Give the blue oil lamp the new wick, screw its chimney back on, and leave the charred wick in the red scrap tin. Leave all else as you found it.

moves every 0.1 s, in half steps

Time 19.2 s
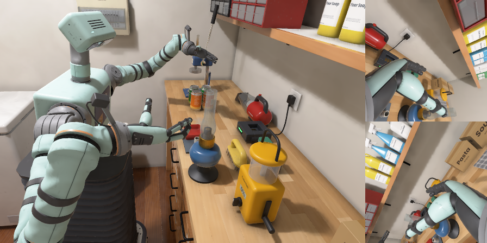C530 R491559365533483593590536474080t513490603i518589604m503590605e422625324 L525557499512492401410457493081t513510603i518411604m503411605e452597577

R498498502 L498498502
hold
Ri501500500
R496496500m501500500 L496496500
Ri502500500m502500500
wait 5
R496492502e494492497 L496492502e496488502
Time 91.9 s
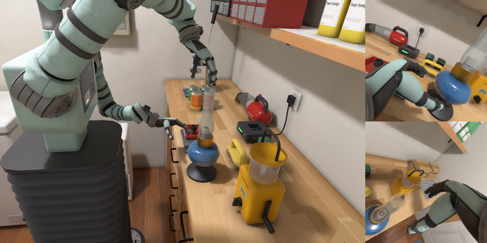C530 R513557421501600500561499421076t513495604i520584605m505583605e467498374 L500626449556534424420500441070t513502605i517419605m504419605e408634519

R470484482
R489496493
hold
hold
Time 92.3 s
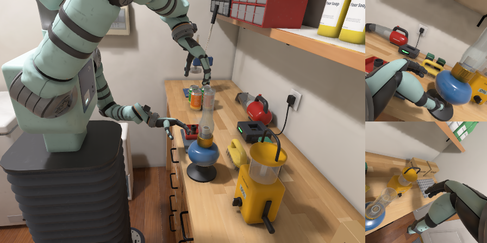C530 R509556418501600500560499420076t513495604i520584605m505583605e465497371 L500626449556534424420499441070t513502605i517419605m504419605e408634519

R498496500
hold
L494496497
hold
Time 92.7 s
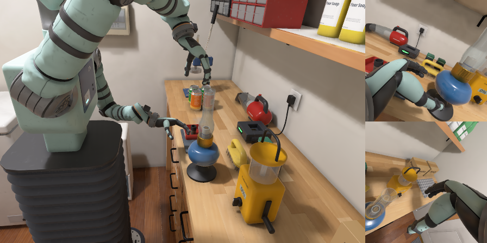C530 R509556418501600500560499420076t513495604i520584605m505583605e465497371 L500626449556534424420500440070t513502605i517419605m504419605e408634519

hold
L498498498
hold
hold
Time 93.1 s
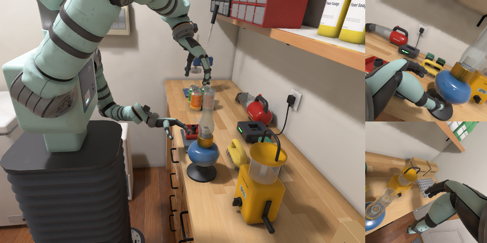C530 R510556418501600500560499420076t513495604i520584605m505583605e465497371 L500626448556534424420499440070t513502605i517419605m504419605e408634519

hold
hold
hold
hold
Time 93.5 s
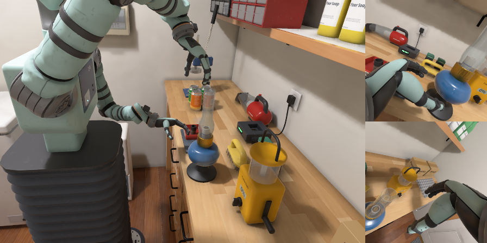C530 R509556418501600500560499420076t513495604i520584605m505583605e465497371 L500626448556534424420499440070t513502605i517419605m504419605e408634519

hold
hold
hold
hold
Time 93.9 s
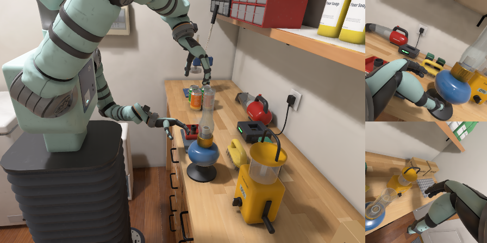C530 R509556418501600500560499420076t513495604i520584605m505583605e465497371 L500626448556534424420499440070t513502605i517419605m504419605e408634519

done
